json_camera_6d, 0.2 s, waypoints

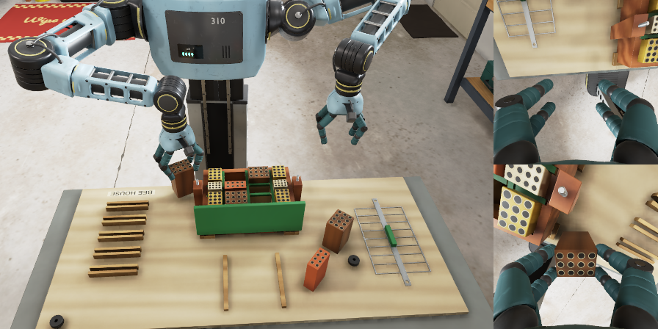R -172 6 1057, 0 74 67, -86 34 -37, 49, tips 19 -32 130, 19 33 131, -19 33 131, -19 -32 131. L 236 -75 1041, 0 74 67, -100 -2 2, 59, tips 19 38 131, 19 -38 131, -19 -38 131, -19 38 131. Base. Camera 1681, 0 -74 -67
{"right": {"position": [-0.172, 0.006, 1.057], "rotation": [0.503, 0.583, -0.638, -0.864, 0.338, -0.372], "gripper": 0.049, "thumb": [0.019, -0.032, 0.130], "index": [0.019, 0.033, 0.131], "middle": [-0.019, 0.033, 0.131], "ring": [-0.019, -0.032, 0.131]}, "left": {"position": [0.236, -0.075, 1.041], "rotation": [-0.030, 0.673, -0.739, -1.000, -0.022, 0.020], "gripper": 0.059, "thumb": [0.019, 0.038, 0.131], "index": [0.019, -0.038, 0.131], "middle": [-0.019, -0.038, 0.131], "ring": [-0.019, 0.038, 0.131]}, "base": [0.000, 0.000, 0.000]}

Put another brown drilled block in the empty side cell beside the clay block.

{"right": {"position": [-0.172, -0.032, 1.022], "rotation": [0.503, 0.584, -0.637, -0.864, 0.338, -0.372], "gripper": 0.034, "thumb": [0.019, -0.028, 0.130], "index": [0.019, 0.025, 0.130], "middle": [-0.019, 0.026, 0.130], "ring": [-0.019, -0.026, 0.130]}, "left": {"position": [0.235, -0.075, 1.041], "rotation": [-0.030, 0.672, -0.740, -1.000, -0.021, 0.021], "gripper": 0.060, "thumb": [0.019, 0.038, 0.131], "index": [0.019, -0.038, 0.131], "middle": [-0.019, -0.038, 0.131], "ring": [-0.019, 0.038, 0.131]}, "base": [0.000, 0.000, 0.000]}
